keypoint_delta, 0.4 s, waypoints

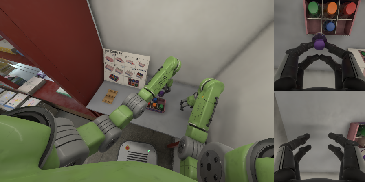R 359 608 265, -1 100 0, -97 0 26, 48, tips 18 -32 146, 18 32 146, -18 32 147, -18 -32 146. L 199 593 415, 1 100 2, -97 0 26, 22, tips 19 19 146, 18 -19 146, -18 -6 142, -18 7 142. Base. Camera 717, 0 83 57, 100 0 0

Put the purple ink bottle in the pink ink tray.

R500500500504500499495500501t500500500i500500500m500500500r500500500 L507510458513500494484500501t500488496i500517494m500503499r500496499 B500500500
